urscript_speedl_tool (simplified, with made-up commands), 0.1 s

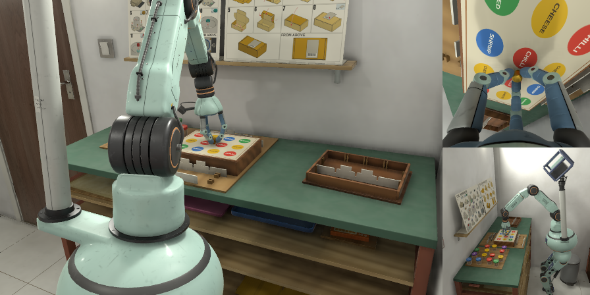R -49 455 1209, 10 99 -7, 54 0 84, 13, tips 0 -13 146, 14 8 146, -13 7 147. Base. Camera 535, -2 37 93, 100 5 0

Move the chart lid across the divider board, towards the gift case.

speedl(in_tool([-0.011, -0.002, -0.083, 0.00, 0.00, 0.00]), a=5)
rq_move(254)
set_thumb([0.000, 0.000, 0.000])
set_index([0.000, 0.000, 0.000])
set_middle([0.000, 0.000, 0.000])
set_base([0.000, 0.000, 0.00])
